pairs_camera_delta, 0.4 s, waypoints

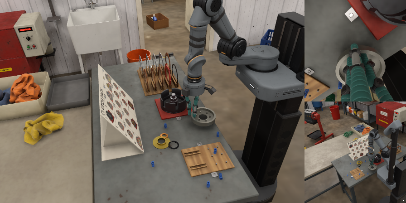R 204 58 1255, 6 80 60, -26 -57 78, 17. Base. Camera 1753, -6 -80 -60

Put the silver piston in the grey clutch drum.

position x=-43 y=-75 z=-6 rotation rx=+0.3 ry=+1.1 rz=+0.9 grip=-8 | base forward=+0 left=+0 turn_left=+0.0
